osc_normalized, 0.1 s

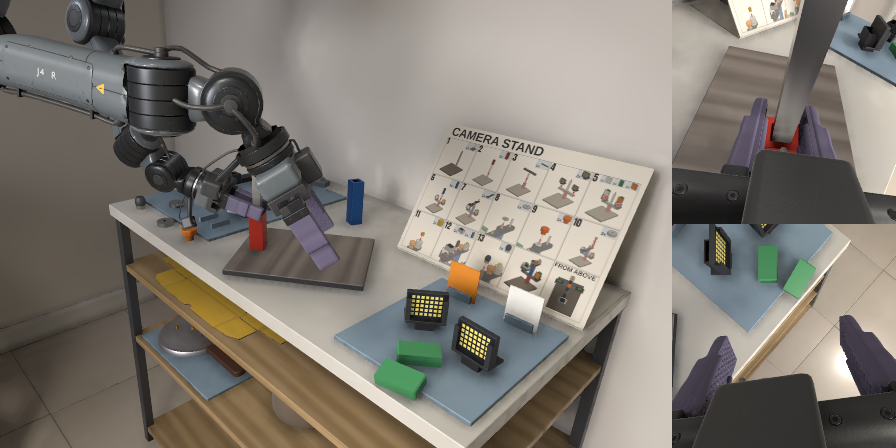R 350 -311 222, 53 0 -85, 0 -100 0, 94. L 240 89 103, 92 -23 -31, -24 -97 0, 30. Base. Camera 310 -936 511, 8 92 -39, 100 -7 4

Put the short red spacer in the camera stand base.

[0.000, 0.000, 0.000, 0.000, 0.000, 0.000, -1.00, 0.000, 0.000, 0.000, 0.000, 0.000, 0.000, 0.11, 0.000, 0.000, 0.000]
